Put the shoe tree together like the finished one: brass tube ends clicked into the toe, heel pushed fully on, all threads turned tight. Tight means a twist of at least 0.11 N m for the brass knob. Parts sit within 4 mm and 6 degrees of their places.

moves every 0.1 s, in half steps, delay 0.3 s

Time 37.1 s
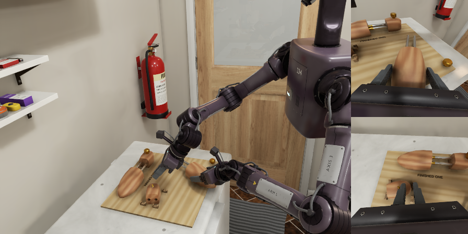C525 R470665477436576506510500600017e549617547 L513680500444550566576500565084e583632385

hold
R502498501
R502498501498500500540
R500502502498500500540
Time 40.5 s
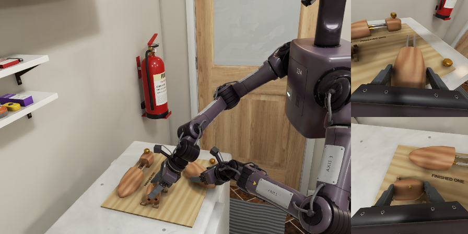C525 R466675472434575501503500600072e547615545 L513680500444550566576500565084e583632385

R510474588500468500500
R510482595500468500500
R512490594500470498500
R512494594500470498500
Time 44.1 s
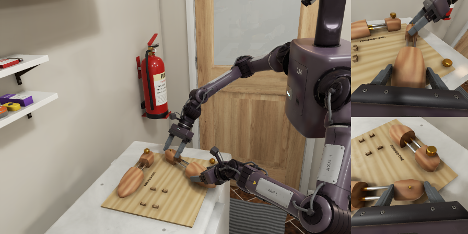C525 R483676533450575457435501576072e578599601 L513680500444550566576500565084e583632385

R514498484
R511498487
hold
R505500495
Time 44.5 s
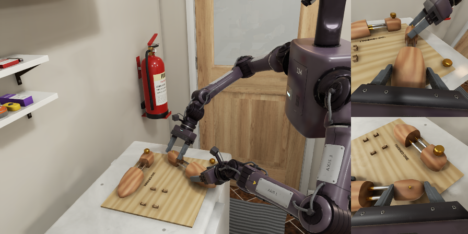C525 R485676530450575458436500577072e579599601 L513680500444550566576500565084e583632385

hold
hold
R505500495500500500514
hold
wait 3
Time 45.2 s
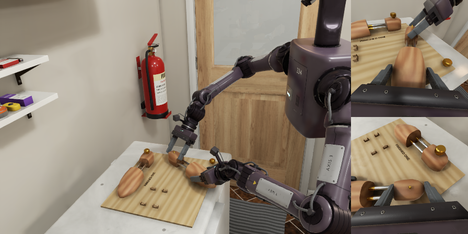C525 R485676529449575458436500577072e579600601 L513680500444551565576500565084e583632384

hold
R504486501
R510464506
R513450509501498498500
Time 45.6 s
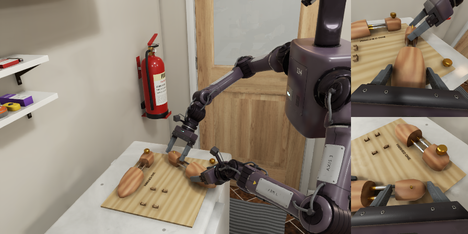C525 R486676529450575457436500577086e579600601 L513680500444551565576500565084e583632385

R510448508505496495500
R506460499510494489500
R508480490518492481500
R516492483523490476500
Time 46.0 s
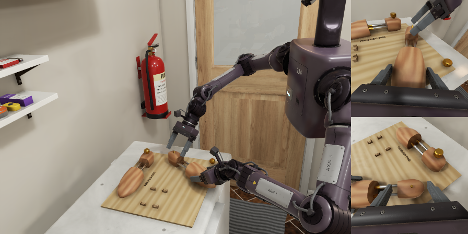C525 R488670530451576457435501576086e580597603 L513680500444551565576500565084e583632385

R530498482525488475500
R546502486525488475500
R559504489525490475500
R574506489525490477500e460484473
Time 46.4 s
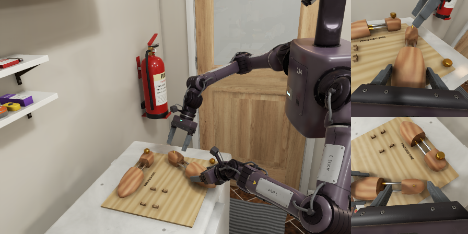C525 R490665529463586464431500572086e573594600 L513680500444551565576500565084e583632385

R588510490526488479500e463468478
R597514494526488479500e466462480
R604520496524490479500e468460479
R592526497521492484500e473466482
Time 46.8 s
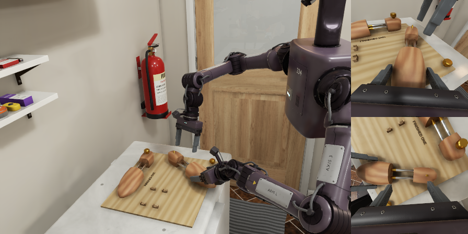C525 R502666526483596479425501566086e564592594 L513680500444551565576500565084e583632385

R568532499514494490500e477474481
R543526499509496494500e484486487
R518510499e492494494
R506502499500500498500
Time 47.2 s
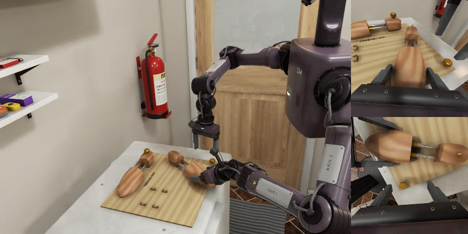C525 R523670525497600497420500560086e558584591 L513680500444550566576500565084e583632385

hold
hold
hold
R502516500500500502460e495496495
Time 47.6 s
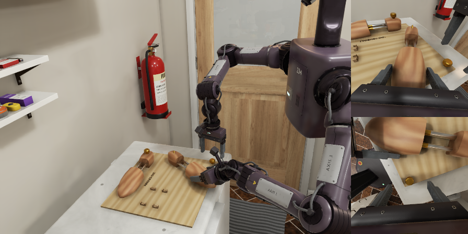C525 R528674525500600500419500559086e556582589 L513680500444550566576500565084e583632385

R502534500500500502460e492498492
R500536500500500500460e491504490
R500532500
R502524500
